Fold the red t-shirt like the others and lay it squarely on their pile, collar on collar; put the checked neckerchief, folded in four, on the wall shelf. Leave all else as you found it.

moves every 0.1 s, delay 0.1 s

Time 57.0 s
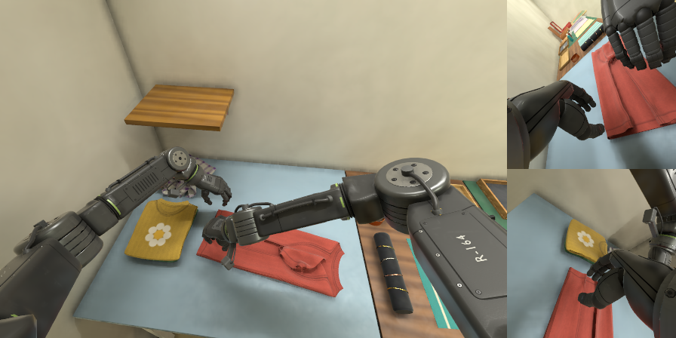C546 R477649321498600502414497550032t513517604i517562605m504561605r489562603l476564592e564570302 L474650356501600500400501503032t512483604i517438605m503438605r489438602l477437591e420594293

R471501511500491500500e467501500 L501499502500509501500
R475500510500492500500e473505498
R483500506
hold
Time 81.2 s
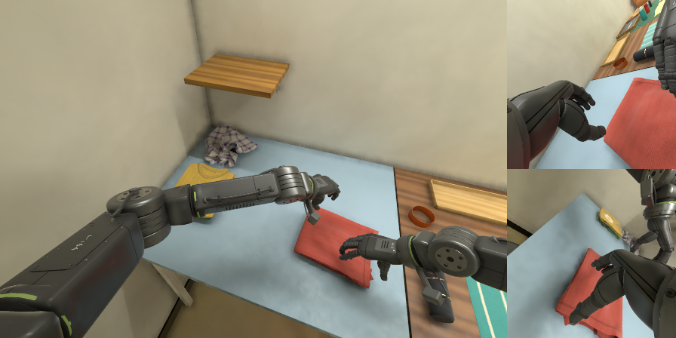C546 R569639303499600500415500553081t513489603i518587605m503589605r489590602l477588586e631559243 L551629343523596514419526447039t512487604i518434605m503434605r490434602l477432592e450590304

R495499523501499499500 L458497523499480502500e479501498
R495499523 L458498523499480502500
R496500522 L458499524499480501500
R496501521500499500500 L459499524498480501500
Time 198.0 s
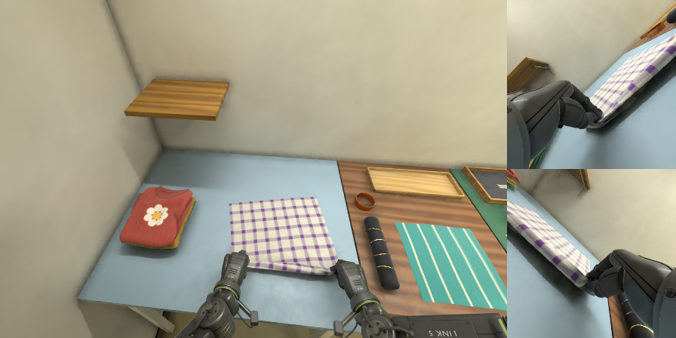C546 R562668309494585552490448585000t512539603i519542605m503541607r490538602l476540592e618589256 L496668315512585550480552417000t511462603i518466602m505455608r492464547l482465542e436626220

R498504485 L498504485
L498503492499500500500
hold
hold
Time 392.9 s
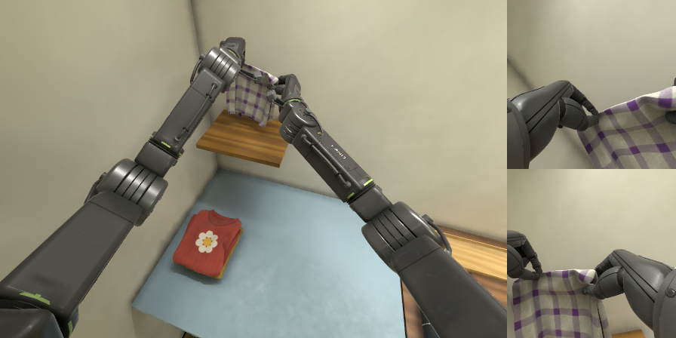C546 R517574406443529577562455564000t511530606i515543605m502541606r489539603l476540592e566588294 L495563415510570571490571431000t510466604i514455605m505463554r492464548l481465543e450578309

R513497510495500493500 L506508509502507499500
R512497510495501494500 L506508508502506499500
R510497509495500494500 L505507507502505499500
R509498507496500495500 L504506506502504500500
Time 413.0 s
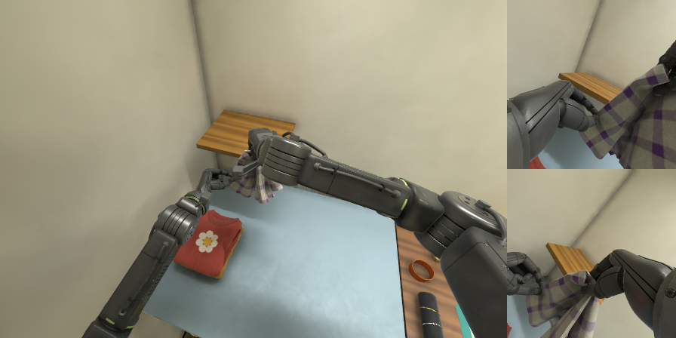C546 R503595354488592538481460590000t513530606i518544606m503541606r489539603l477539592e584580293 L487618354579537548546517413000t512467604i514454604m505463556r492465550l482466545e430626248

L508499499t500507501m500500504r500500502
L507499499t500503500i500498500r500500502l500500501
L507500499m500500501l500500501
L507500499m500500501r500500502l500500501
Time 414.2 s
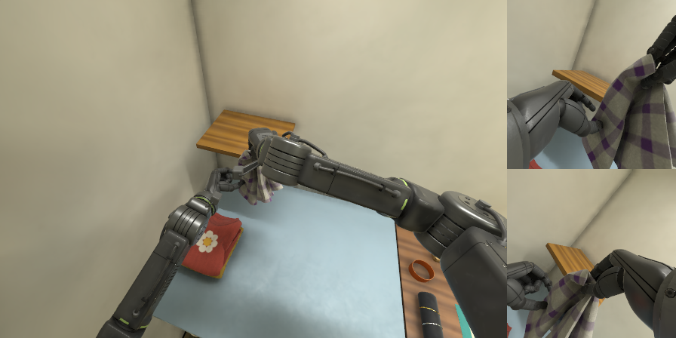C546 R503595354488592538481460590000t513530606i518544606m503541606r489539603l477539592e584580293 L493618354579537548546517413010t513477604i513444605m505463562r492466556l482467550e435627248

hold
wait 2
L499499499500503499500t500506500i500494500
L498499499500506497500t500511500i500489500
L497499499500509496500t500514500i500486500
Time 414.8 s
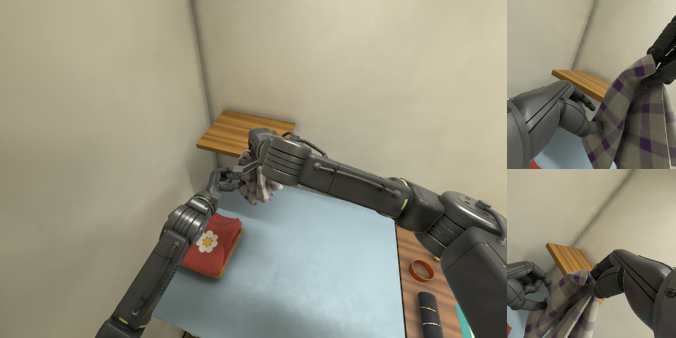C546 R503595354488592538481460590000t513530606i518544606m503541606r489539603l477539592e584580293 L493618354580536547544516412014t513480604i513442605m505463562r492466556l482468550e435627248

L496499500500511494500
L496499500500512493500
L496499500500514492500
L496499500500515492500
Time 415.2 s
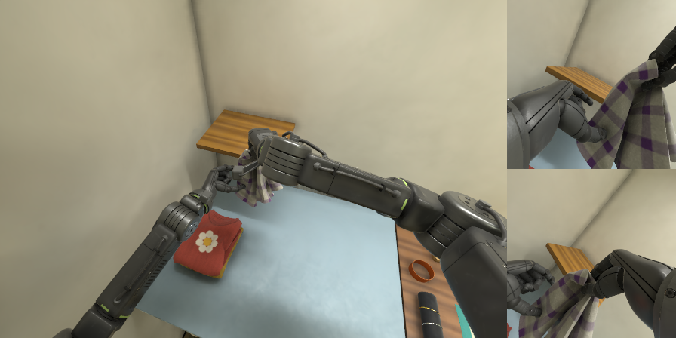C546 R503595354488592538481460590000t513530606i518544606m503541606r489539603l477539592e584580293 L492618354587531537535514407032t512491604i513430605m505463562r492466556l482468550e425623252

L495499500500515492500
L495499500500515491500
L495499500500515492500
L494499500500514492500
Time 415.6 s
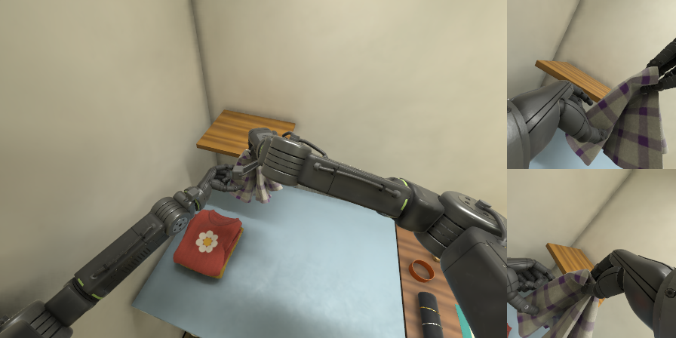C546 R503595354488592538481460590000t513530606i518544606m503541606r489539603l477539592e584580293 L492618354595522522520511403033t513492604i513430605m505463562r492466556l482468550e411614261

R497500501 L500502500499500499500
hold
hold
hold
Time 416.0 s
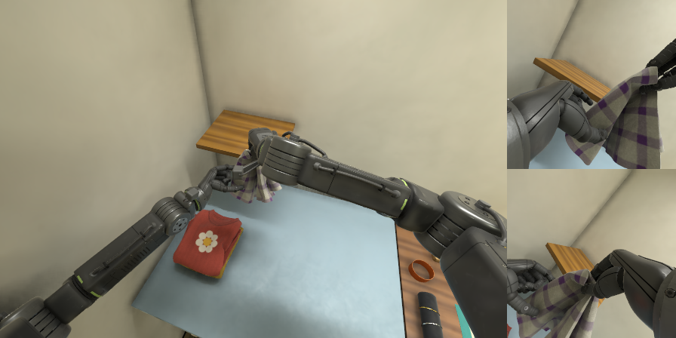C546 R503595354488592538481460590000t513530606i518544606m503541606r489539603l477539592e584580293 L492618354595522522520511403033t513492604i513430605m505463562r492466556l482468550e410613262

hold
hold
hold
hold
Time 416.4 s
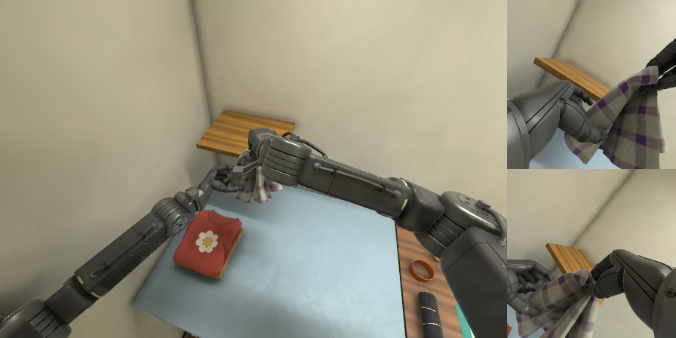C546 R503595354488592538481460590000t513530606i518544606m503541606r489539603l477539592e584581293 L492618354595522522520511403033t513492604i513430605m505463562r492466556l482468550e411613261

hold
hold
hold
hold
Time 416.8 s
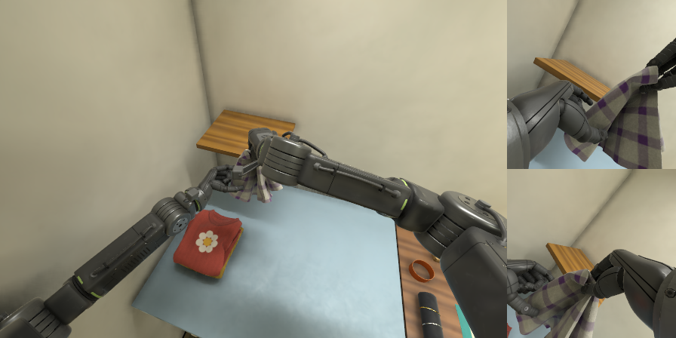C546 R503595354488592538481460590000t513530606i518544606m503541606r489539603l477539592e584581293 L492618354595522522520511403033t513492604i513430605m505463562r492466556l482468550e411613261

hold
hold
hold
hold
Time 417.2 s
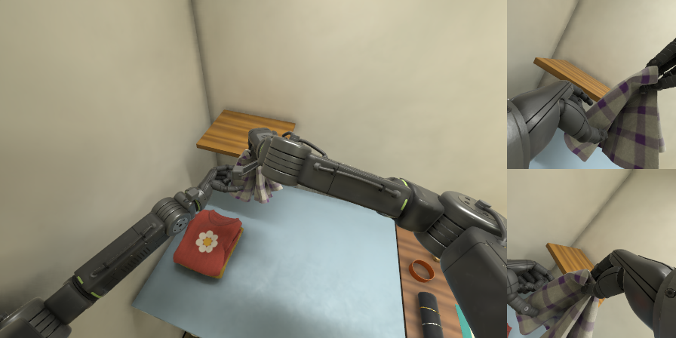C546 R503595354488592538481460590000t513530606i518544606m503541606r489539603l477539592e584581293 L492618354595522522520511403033t513492604i513430605m505463562r492466556l482468550e411613261

hold
hold
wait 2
Le503502500
Le508507496
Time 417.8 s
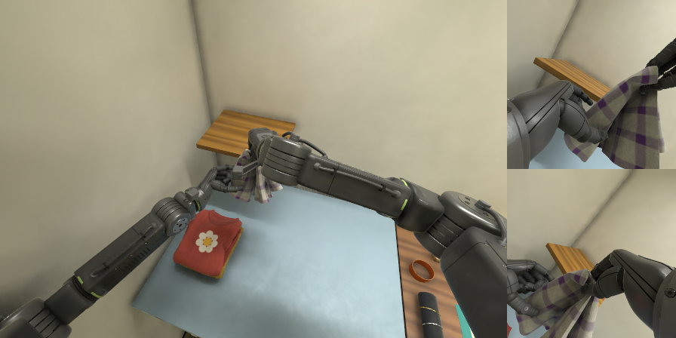C546 R503595354488592538481460590000t513530606i518544606m503541606r489539603l477539592e584581293 L492618354595522522520511403033t513492604i513430605m505463562r492466556l482468550e411613261

Le515513492
Le522518488
Le530521484
Le539524482
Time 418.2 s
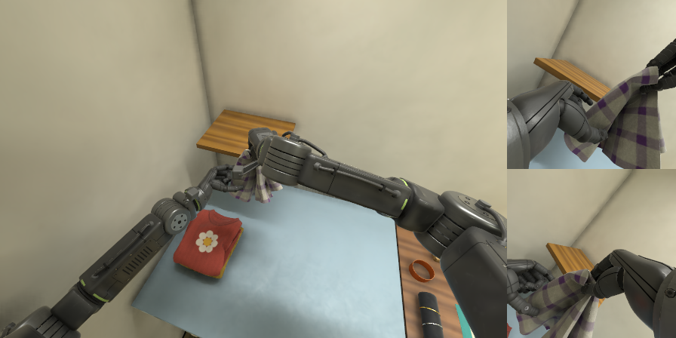C546 R503595354488592538481460590000t513530606i518544606m503541606r489539603l477539592e584580293 L492618354595522522520511403033t513492604i513430605m505463562r492466556l482468550e414616259

Le550526480
Le553524481
L501500498
Le523508494
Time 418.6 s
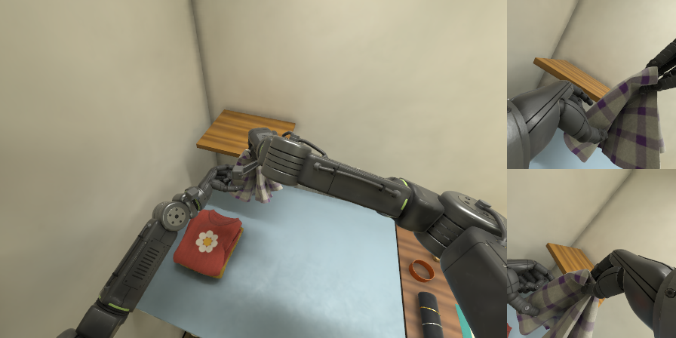C546 R503595354488592538481460590000t513530606i518544606m503541606r489539603l477539592e584580293 L492618354595522522520511403033t513492604i513430605m505463562r492466556l482468550e428624253

hold
hold
hold
hold
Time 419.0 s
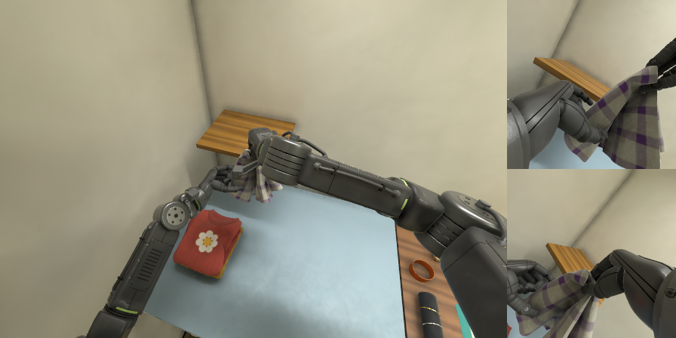C546 R503595354488592538481460590000t513530606i518544606m503541606r489539603l477539592e584580293 L492618354595522522520511403033t513492604i513430605m505463562r492466556l482468550e433626251

L502500497t500497500i500502500
L504500496t500494500i500505500
L506501496
L506501496t500495500i500505500
Lt500496500i500505500
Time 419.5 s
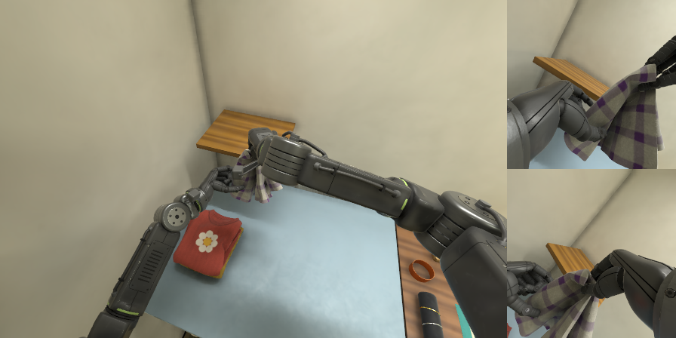C546 R503595354488592538481460590000t513530606i518544606m503541606r489539603l477539592e584580293 L493618353595522522520511403027t513488604i513433605m505463562r492466556l482468550e434626250

L503500497t500496500i500505500
Lt500496500i500505500
Lt500496500i500505500
Lt500496500i500505500
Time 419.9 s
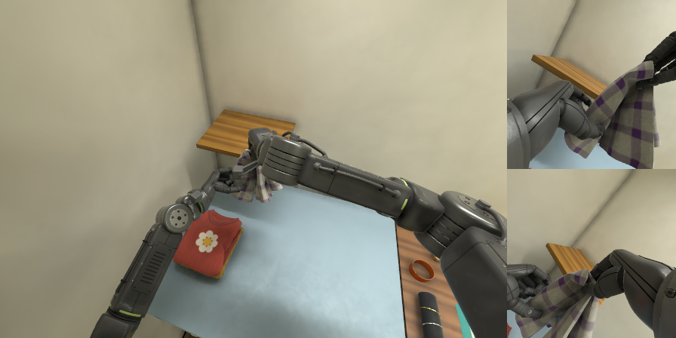C546 R503595354488592538481460590000t513530606i518544606m503541606r489539603l477539592e584580293 L494618353595522522520511403019t513483604i513439605m505463562r492466556l482468550e435627250

Lt500496500i500505500
Lt500496500i500505500
Lt500496500i500505500
Lt500495500i500506500
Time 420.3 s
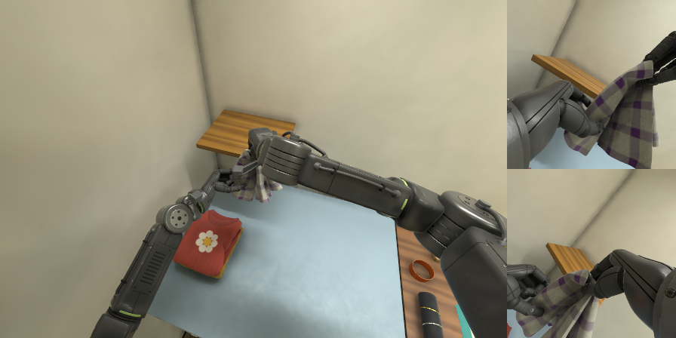C546 R503595354488592538481460590000t513530606i518544606m503541606r489539603l477539592e584580293 L494618353595522522520511403013t513479605i513444606m505463562r492466556l482468550e435627250

Li500506500
Lt500495500i501506500
Lt500495500i501506500
L500499499t500495500i501506500
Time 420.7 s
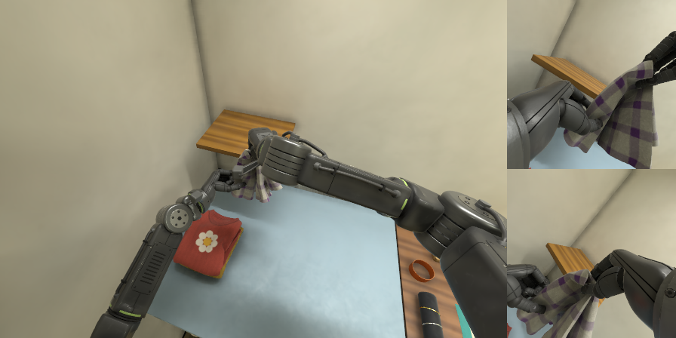C546 R503595354488592538481460590000t513530606i518544606m503541606r489539603l477539592e584580293 L494618353595522522520511403004t513474605i513451606m505463562r492466556l482468550e435627250

Lt500495500i501506499
Lt500495500i501507498
Lt500494500
Lt499493499
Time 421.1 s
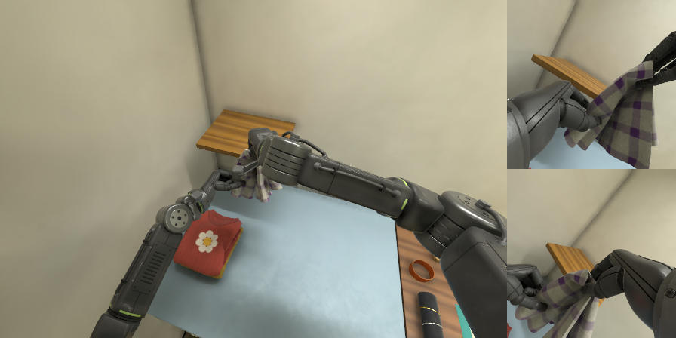C546 R503595354488592538481460590000t513530606i518544606m503541606r489539603l477539592e584580293 L494618353595522522520511403000t513470605i514457606m505463562r492466556l482468550e435627250

Lt500493498
Lt501488496i501509496m500500498r500500498l500499498
Lt501488496i502510496m500500497l501500498
Li502510496r500500497
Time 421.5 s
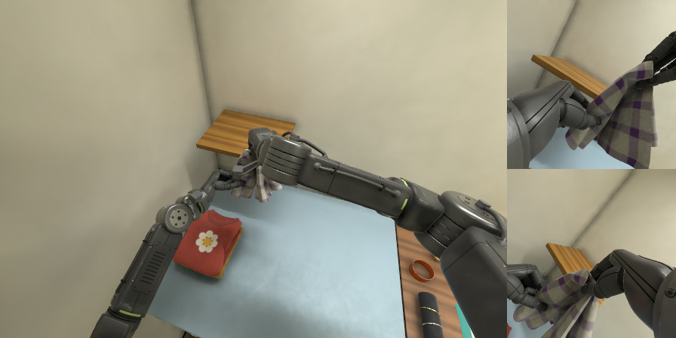C546 R503595354488592538481460590000t513530606i518544606m503541606r489539603l477539592e584580293 L494618353595522522520511403000t513470606i514457605m505463562r492466556l482467550e435627250

Lm500500497l501500498
Lm500500497r500500498l500500498
Lr500500498l500500498
Lm500500497r500500498l500500498
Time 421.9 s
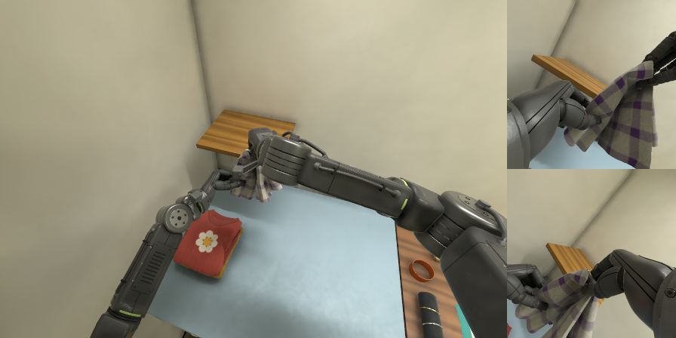C546 R503595354488592538481460590000t513530606i518544606m503541606r489539603l477539592e584580293 L494618353595522522520511403000t513469605i515457606m505463558r492466552l483467547e435627250

Lr500500498
Lm500500498r500500498
Lm500499498l500499499
R500500499500500501500 L499499499501500502500r499499498
R501500499500501503500 L497498500502500505500
R502501499500503506500 L495497502503499508500l500499499
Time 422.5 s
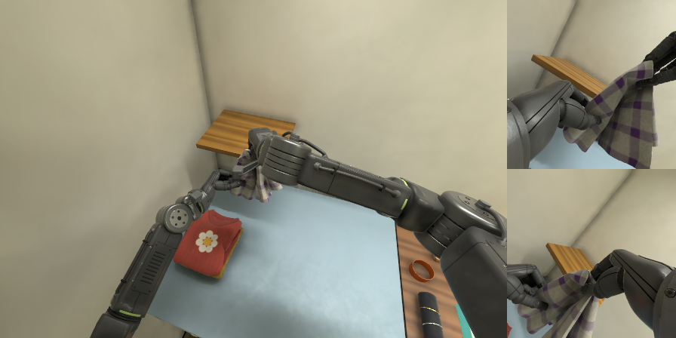C546 R503595354488592538481460590000t513530606i518544606m503541606r489539603l477539592e584580293 L494618353595522522520511403000t513469605i515457606m505462554r492466549l482466545e435626250

R503501499500504508500 L494496503504499511500r500499499
R503502500500504509500 L493496504505499513500
R503502500500504510500 L492495504505498515500
R503502500500504511500 L491494505506498517500
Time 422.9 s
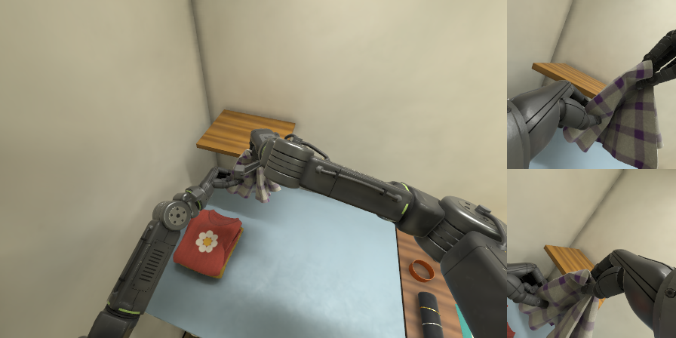C546 R504595354482591538487459590000t513530606i518544606m503541606r489539603l477539592e585583292 L492618354592531524520517403000t513469605i515457606m505462554r491465548l482465544e434626251

R503503500500505512500 L491492505506498518500
R503503500500506513500 L491491506507498519500
R503503500499506513500 L491491506507498519500
R503503500499506513500 L492490506507498520500
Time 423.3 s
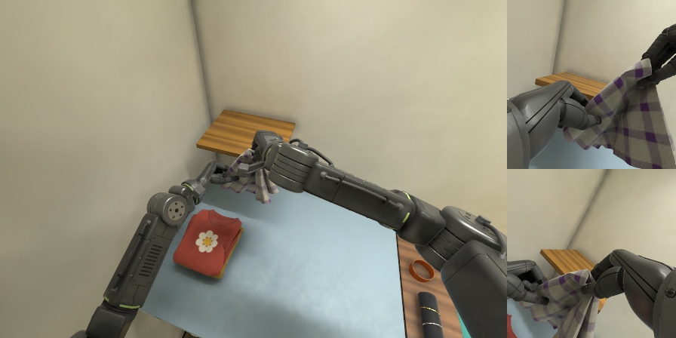C546 R504596354473588539497458591000t513530606i518544606m503541606r489539603l477539592e586587290 L489616356584546529517527405000t513469605i515457606m505462554r492465548l482465544e433625253

R504503500500506514500 L492489506507497521500
R504504500500506514500 L493488506508497521500
R504504500500506515500e503512490 L494488506508497522500
R504504501500506514500 L495486506508498522500
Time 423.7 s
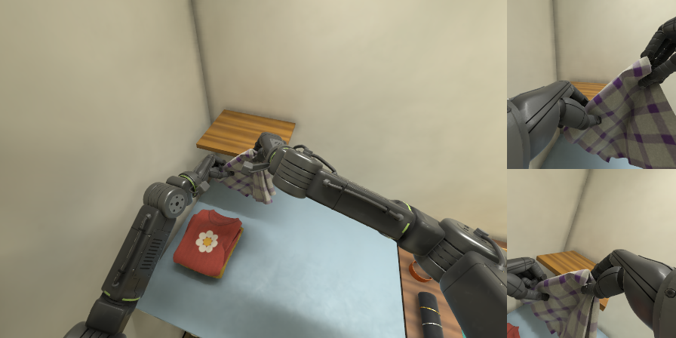C546 R505597355463583541509460591000t513530606i518544606m503541606r489539603l477539592e587591286 L486614358571561535513537408000t513469605i515457606m505462554r492465548l482465544e433625257

R504504501500506514500 L496486505508498522500
R504504501499506514500 L497486505508498521500
R504504500499506514500 L498486505507498521500
R503504500500506514500 L498486505507497520500
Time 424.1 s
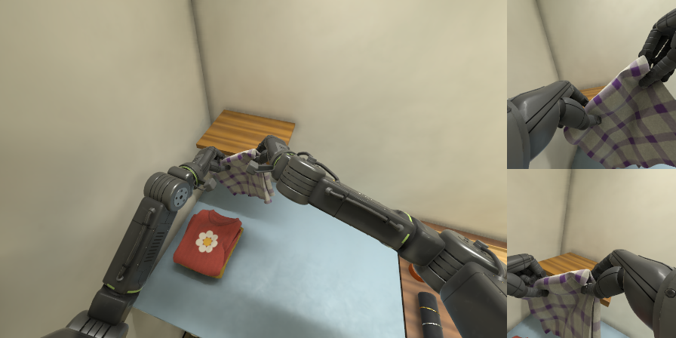C546 R506599356453577543521462590000t513530606i518544606m503541606r489539603l477539592e587595283 L484610361554573542505547412000t513469605i515457606m505462554r492465548l482465544e432623261

R503504500500506514500 L499486504507497520500
R503503500500506513500 L500486503507498519500
R503503500500506512500 L501487503506498518500
R503503499500505511500 L502487503506498517500
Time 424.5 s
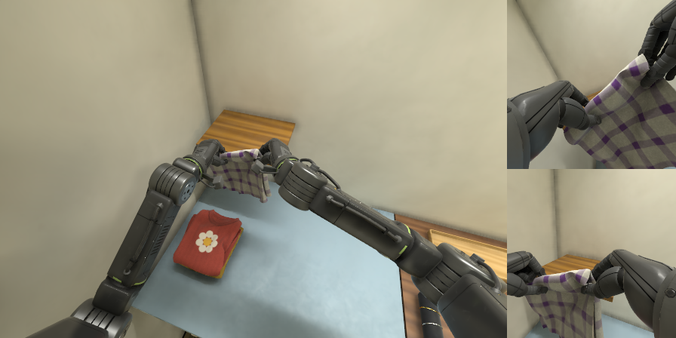C546 R506600356444569546532467589000t513530606i518543606m503541606r489539603l477539592e587600280 L483606363535580549496554416000t513469605i515457606m505462554r492465548l482465544e433622265

R502503499500505511500 L502489502506498515500
R502502499500504510500 L503489501505499514500
R502502499500504509500 L503490501505499512500
R501502500500503507500 L502492501504499510500
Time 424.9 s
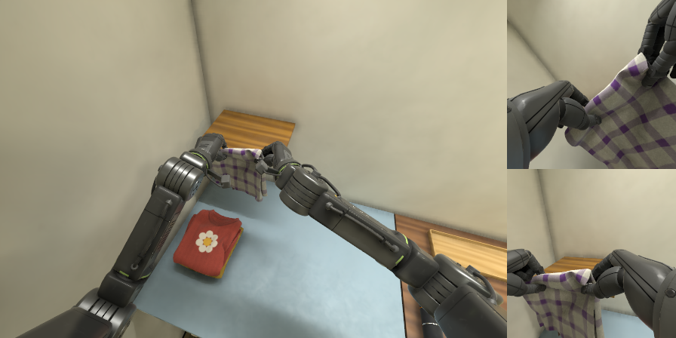C546 R507601357439562549541472587000t513530606i518543606m503541606r489539603l477539592e586604276 L483603364520581555487558419000t513469605i515457606m505462554r492465548l482465544e434620269

R501501500500502504500
R500500499e501499501
hold
hold
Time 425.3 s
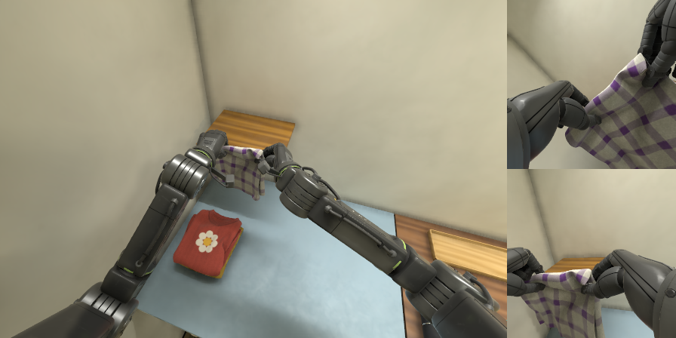C546 R507601357437559550544475586000t513530606i518543606m503541606r489539603l477539592e585606275 L483601365513581558483559421000t513469605i515457606m505462554r492465548l482465544e435620271

hold
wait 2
R500499502499500500500 L500499502499500500500
R500499506 L500499505
R500499509498500500500 L500499509498501501500
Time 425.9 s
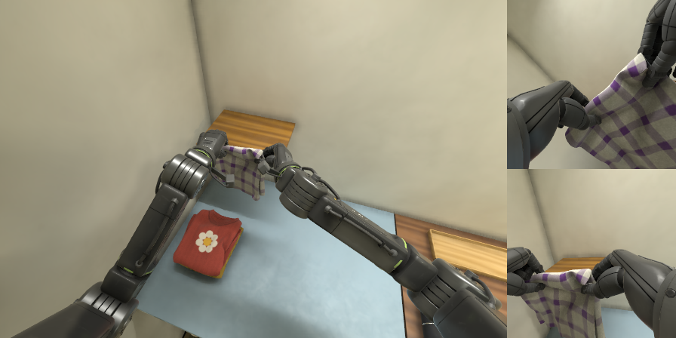C546 R507601357437559550545475586000t513530606i518543606m503541606r489539603l477539592e585605276 L483601365513581558483559421000t513469605i515457606m505462554r492465548l482465544e435620271

R501500511498499501500 L500500511498501501500
R501500512498499501500 L500500513498501501500
R502500514498499501500 L501500513498501500500
R502500515498500501500 L501499515498502500500
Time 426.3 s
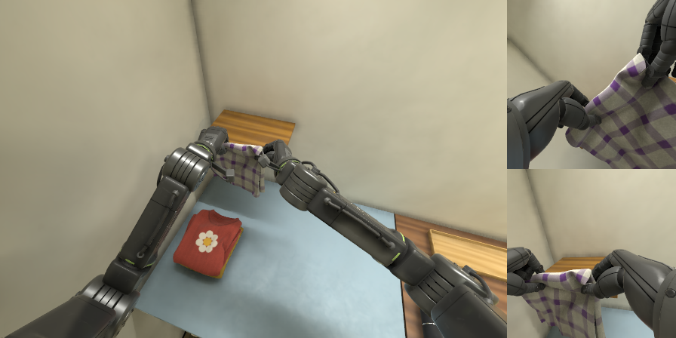C546 R507601360436560548544477587000t513530606i518543606m503541606r489539603l477539592e584604277 L483601369512582556482557420000t513469605i515457606m505462554r492465548l482465544e435618274

R503500516497500501500 L502500516497502501500
R503501516497499501500 L502500517497502501500
R503501517497499501500 L503501517496502501500
R504501518496499501500 L504501518496501501500
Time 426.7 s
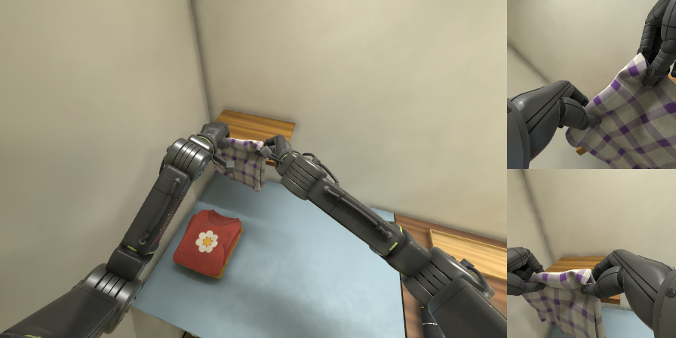C546 R508602366435560546544480588000t513530606i518543606m503541606r489539603l477539592e583602280 L484602374513584553480554419000t513469605i515457606m505462554r492465548l482465544e436615279

R505502519495499501500e498487512 L505501519495501501500
R506502520495499501500 L505503520495501502500
R507504520495498501500 L506504520494502502500
R508504520495498501500t500514496i500492497 L506504520494502502500
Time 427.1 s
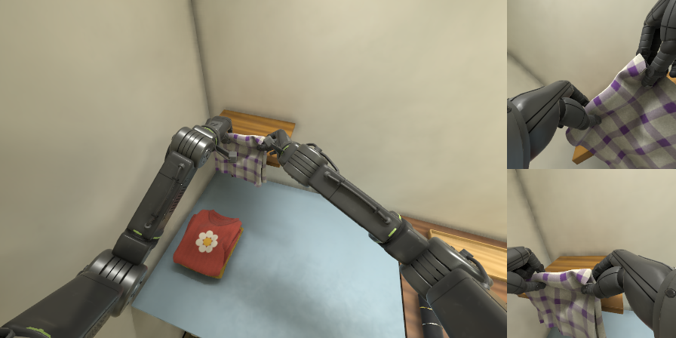C546 R509602371434562543543484589000t513530606i518543606m503541606r489539603l477539592e583599283 L485603379513586549478550416000t513469605i515457606m505462554r492465548l482465544e438612284

R508505520495499502500t500513496 L506504520494502501500
R508504520495499502500t500514496 L507504520494501501500
R507505520495499502500t500513496 L507504520494501502500
R507504520494499502500 L507504520494501502500
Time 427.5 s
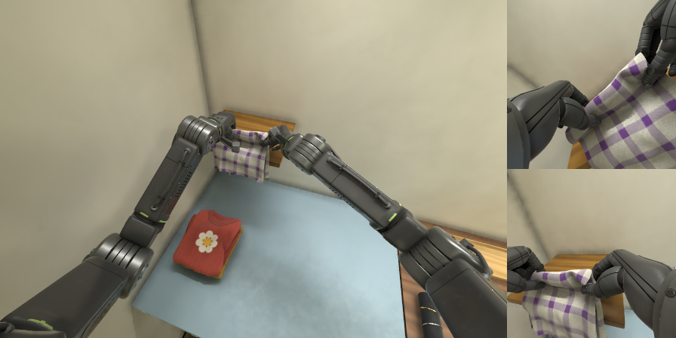C546 R511605379432563537541491591000t514530606i519543606m503541606r489539603l477539592e582595286 L487605387512590542475543413000t513469605i515457606m505462554r492465548l482465544e440607290

R507504520494499502500 L507504520494502502500e508478521
R507503520494499502500t500514496i498492497 L507504520495502502500e505475521
R507504519495499502500t500513496 L506504519495501502500e505475520
R507503518495499501500t500515496 L506503518495501501500e505474519
